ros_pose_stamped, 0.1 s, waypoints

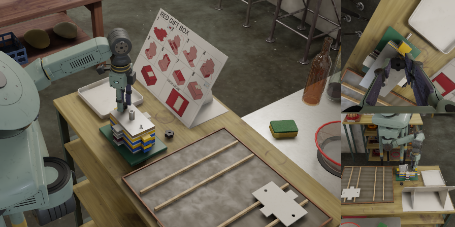R 508 345 132, 0 0 -100, 57 82 0, 31. Base. Camera 275 -860 1126, 24 72 -65, 95 -30 3
pose: {position: {x: 0.5078, y: 0.3446, z: 0.1322}, orientation: {x: 0.298, y: 0.955, z: -0.001, w: 0.000}}
gripper: {position: 0.0307}
base: {forward: 0.0000, left: 0.0000, turn_left: 0.000}

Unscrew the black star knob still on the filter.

pose: {position: {x: 0.5076, y: 0.3442, z: 0.1315}, orientation: {x: 0.188, y: 0.982, z: -0.001, w: 0.000}}
gripper: {position: 0.0408}
base: {forward: 0.0003, left: 0.0003, turn_left: 0.000}
